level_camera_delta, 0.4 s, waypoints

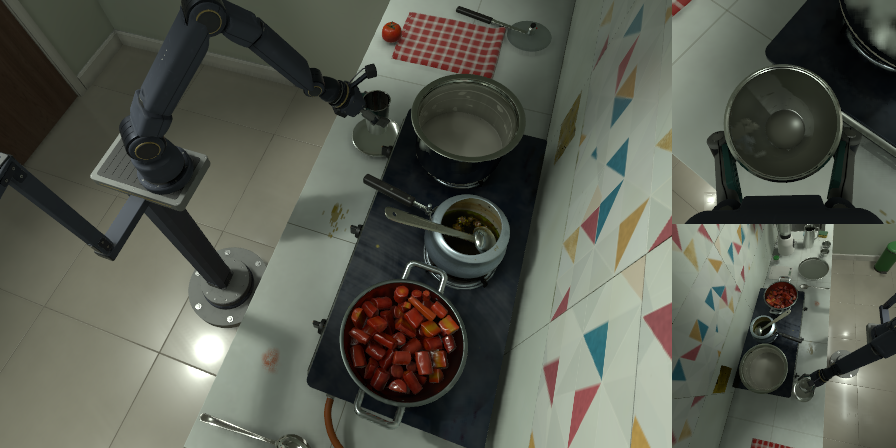R 62 944 807, 70 69 17, 30 -6 -95, 64. Camera 1093, -5 89 45, 100 6 0

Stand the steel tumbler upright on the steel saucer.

R509555531506506504491
